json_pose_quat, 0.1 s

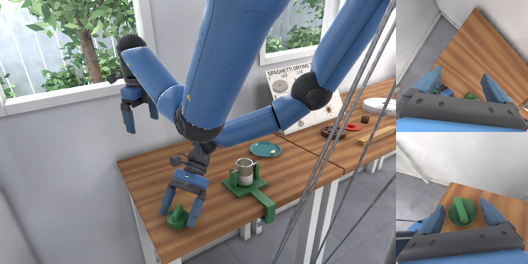R 353 225 29, -23 71 -66, 95 30 0, 82. L 573 171 231, 10 -2 -99, 28 -96 5, 94. Camera -106 493 532, 71 -56 -43, -65 -76 -7
{"right": {"position": [0.353, 0.225, 0.029], "rotation": [0.331, -0.539, -0.736, -0.242], "gripper": 0.082}, "left": {"position": [0.573, 0.171, 0.231], "rotation": [0.019, 0.988, 0.142, 0.050], "gripper": 0.094}}

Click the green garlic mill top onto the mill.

{"right": {"position": [0.354, 0.225, 0.029], "rotation": [0.329, -0.537, -0.740, -0.237], "gripper": 0.046}}
